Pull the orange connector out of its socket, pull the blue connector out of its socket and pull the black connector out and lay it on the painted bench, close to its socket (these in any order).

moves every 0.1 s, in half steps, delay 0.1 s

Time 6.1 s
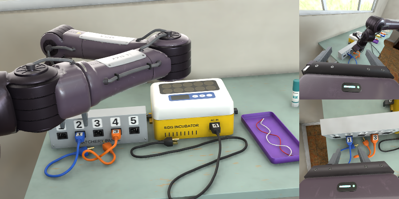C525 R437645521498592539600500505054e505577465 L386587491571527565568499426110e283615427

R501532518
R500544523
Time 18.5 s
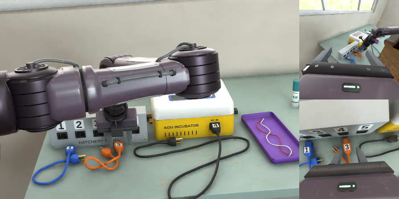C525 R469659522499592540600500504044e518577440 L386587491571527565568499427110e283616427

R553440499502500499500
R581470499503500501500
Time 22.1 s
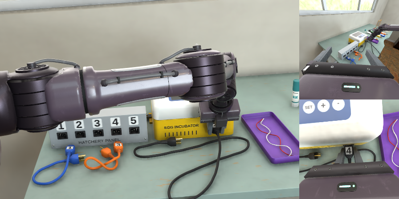C525 R540665536498589545600500505026e518577437 L387587491571527565568499426110e283616427

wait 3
R497496499
hold
hold
R497496495
R497496488
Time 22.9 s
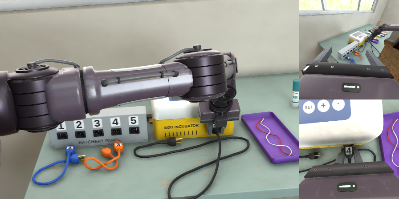C525 R540665536498589545600500505026e518577437 L387587491571527565568499426110e283616427

R497496483
R497496479
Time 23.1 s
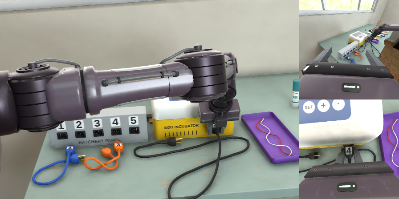C525 R540665536498589546600500505026e519577436 L387587492571527565568499427110e283616427

R495496473
R497494467
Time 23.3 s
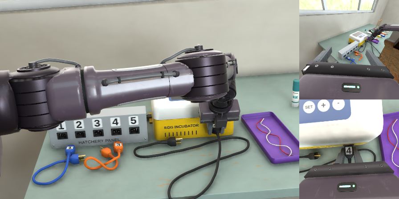C525 R540665536498589546600500505026e519577435 L387587492571527565568499427110e283616427

R497494463
R497494460
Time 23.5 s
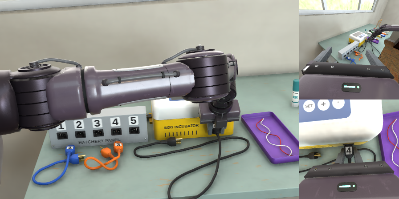C525 R540665535498588547600500505026e519577433 L387587492571527565568499427110e282615426

R497496460
R497496472
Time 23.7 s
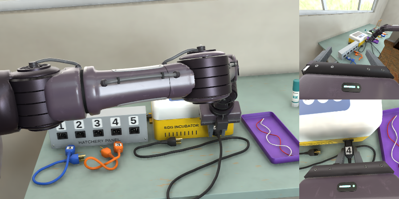C525 R540665530498589546600500505026e520576430 L386587491571527565568499426110e282615427

hold
R500504500
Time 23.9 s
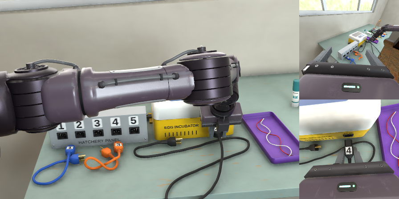C525 R540665528498589546600500505026e520576429 L386587491571527565568499426110e283616427

hold
hold
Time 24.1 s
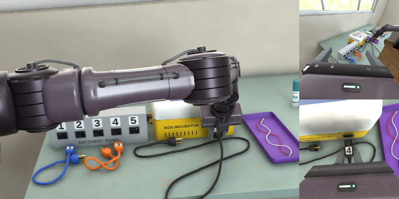C525 R540665529497589545600500506026e520576430 L387587492571527565568499426110e283616427

hold
hold
